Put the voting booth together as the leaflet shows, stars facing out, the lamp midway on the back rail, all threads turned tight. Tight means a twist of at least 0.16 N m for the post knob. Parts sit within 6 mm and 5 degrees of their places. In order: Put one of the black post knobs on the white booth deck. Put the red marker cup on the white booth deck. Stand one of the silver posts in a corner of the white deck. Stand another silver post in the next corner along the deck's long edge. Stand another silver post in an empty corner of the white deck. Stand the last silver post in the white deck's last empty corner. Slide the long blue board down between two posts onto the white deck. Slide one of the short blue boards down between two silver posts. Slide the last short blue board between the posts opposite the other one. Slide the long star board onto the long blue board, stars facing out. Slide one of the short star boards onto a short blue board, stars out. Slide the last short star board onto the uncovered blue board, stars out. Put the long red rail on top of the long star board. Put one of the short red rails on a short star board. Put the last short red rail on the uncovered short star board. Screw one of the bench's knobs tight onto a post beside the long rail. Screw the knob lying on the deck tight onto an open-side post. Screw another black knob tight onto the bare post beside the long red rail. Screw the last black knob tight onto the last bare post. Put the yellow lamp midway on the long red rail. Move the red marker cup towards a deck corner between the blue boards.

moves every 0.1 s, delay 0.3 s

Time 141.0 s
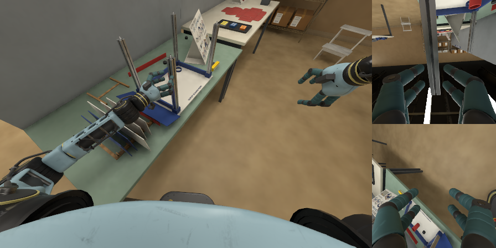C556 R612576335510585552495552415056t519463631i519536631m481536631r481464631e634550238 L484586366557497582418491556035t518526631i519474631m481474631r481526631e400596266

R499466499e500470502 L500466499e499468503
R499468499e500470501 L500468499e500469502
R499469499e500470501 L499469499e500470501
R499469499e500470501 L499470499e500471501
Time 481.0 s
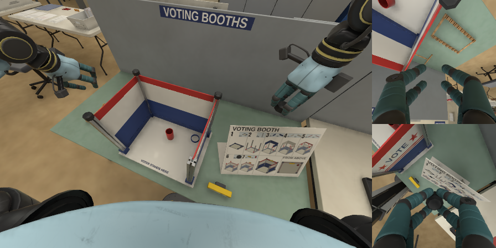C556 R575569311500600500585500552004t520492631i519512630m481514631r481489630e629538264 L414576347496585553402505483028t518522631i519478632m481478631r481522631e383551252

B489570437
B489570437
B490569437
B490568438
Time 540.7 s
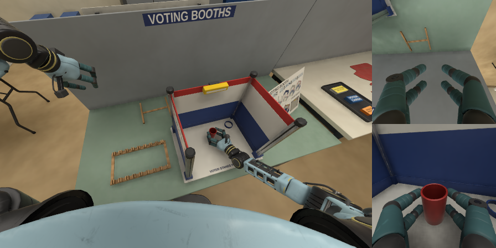C556 R546669345450525583586500552042t519472631i519530631m481530632r481471632e605606250 L414576347496585553402505483028t518522631i519478632m481478631r481522631e380551254

hold
R501497499m500477493
R501484499i500479494
R502469499500501501500
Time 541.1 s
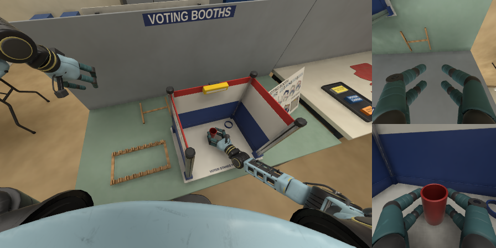C556 R546668345450525583586500552038t519474630i519528631m481528631r481473631e605606250 L414576347496585553402505483028t518522631i519478632m481478631r481522631e380551254

R506457502497503501500
R512453505494506502500
R526462510491512502500e469526449
R542477513489518502500e443536448
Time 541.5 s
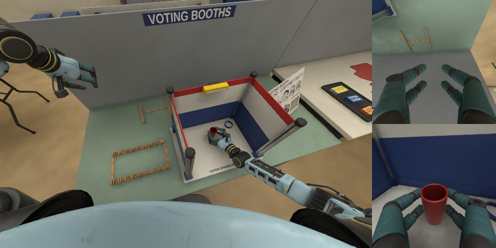C556 R546665345450525583586500552038t519474630i519527631m481528631r481473631e607605247 L414576347496585553402505483028t518522631i519478632m481478631r481522631e380551254

R557489512491526500500
R564494508497533498500
R561498507503537496500
R553504512509538494500
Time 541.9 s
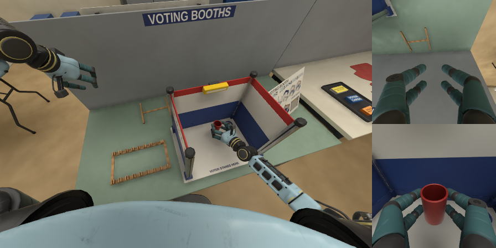C556 R552652349457531585590506543038t519474630i519527631m481528631r481473631e601611234 L414576347496585553402505483028t518522631i519478632m481478631r481522631e380551254

R538513522510533494500
R522525533508523496500
R510531538
R504529536
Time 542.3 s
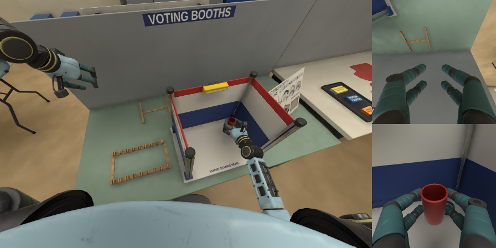C556 R572650353491532594600504509037t519474630i519527631m481528631r481473631e575620225 L414576347496585553402505483028t518522631i519478632m481478631r481522631e380551254

R502521527
R501511515
hold
hold
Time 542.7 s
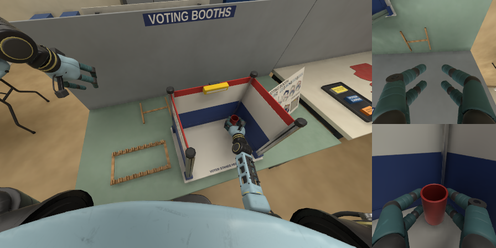C556 R579659363510525596599500489037t519474630i519527631m481528631r481473631e565621238 L414576347496585553402505483028t518522631i519478632m481478631r481522631e381551254

hold
hold
hold
hold
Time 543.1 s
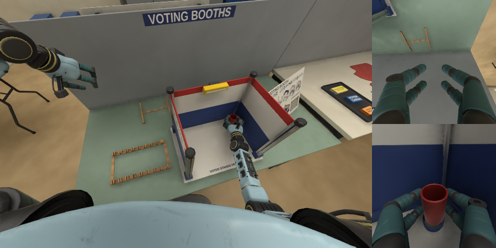C556 R579662367511525596599500489037t519474630i519527631m481528631r481473631e566620243 L414576347496585553402505483028t518522631i519478632m481478631r481522631e380550254

hold
R500500501497500500500
R500500503493500501500
R500500505490500501500e483499509
R500500505489500501500e482498510
R501501505488501501500e484497511
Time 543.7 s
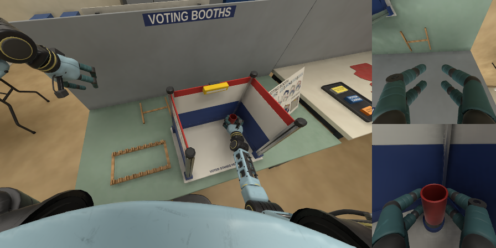C556 R579662367511526596599500489037t519474630i519527631m481528631r481473631e566620243 L414576347496585553402505483028t518522631i519478632m481478631r481522631e380550254

R501501504489501501500e485496512
R501503503489501501500e486496513
R501505502490500501500
R501507501493500501500
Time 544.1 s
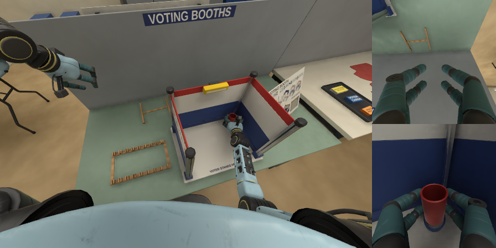C556 R578662369510535593599500489037t519474630i519527631m481528631r481473631e561619246 L414576347496585553402505483028t518522631i519478632m481478631r481522631e381550254

R501507500
R501505501
R501503502
R501501503
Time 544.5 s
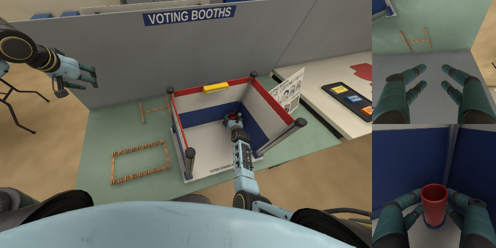C556 R579664370510547588599500489037t519474630i519527631m481528631r481473631e558618249 L414576347496585553402505483028t518522631i519478632m481478631r481522631e381551254

hold
R501500500504500500500
R500502498508500499500
R500503496511500499500
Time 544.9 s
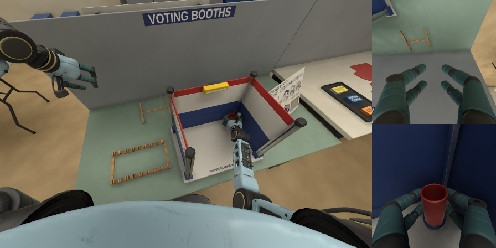C556 R579666371510548587599500488037t519474630i519527631m481528631r481473631e558618251 L414576347496585553402505483028t518522631i519478632m481478631r481522631e381550254

R500504494512500498500
R500504494512500499500
R500505494511500499500
R500506495508500499500
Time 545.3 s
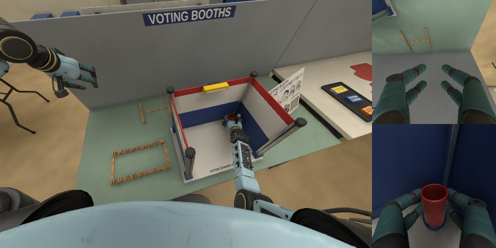C556 R578666371511542590599500488037t519474630i519527631m481528631r481473631e559619250 L414576347496585553402505483028t518522631i519478632m481478631r481522631e381551254

R501506496
R501504498
hold
R501500499501499500500
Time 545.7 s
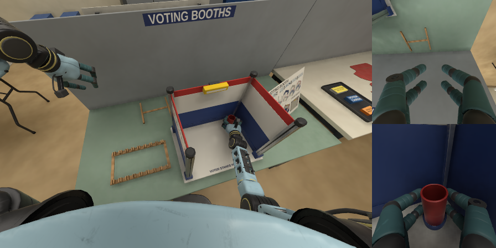C556 R578667369512532594599500488037t519474630i519527631m481528631r481473631e564619247 L414576347496585553402505483028t518522631i519478632m481478631r481522631e381551254

hold
hold
hold
hold
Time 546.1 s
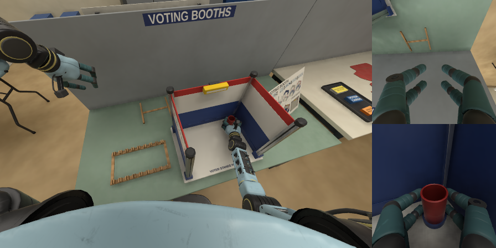C556 R578668369512530595599499488037t519474630i519527631m481528631r481473631e565619247 L414576347496585553402505483028t518522631i519478632m481478631r481522631e381551254

Rt500506499i500489497m500488497r500511497
Rt500499500i500499500m500499500r500499500
Rt500498500i500502500m500502500r500498500
Rt500496500i500504500m500504500r500496500
Rt500493500i500508500m500508500r500493500
Rt500492500i500508500r500493500
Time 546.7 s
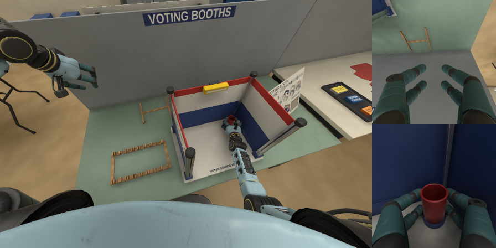C556 R578668369511530595599499489040t519472630i519528631m481529631r481471631e566619247 L414576347496585553402505483028t518522631i519478632m481478631r481522631e381551254

Rt500495500i500505500m500504500r500495500
hold
R500498493
R498495482
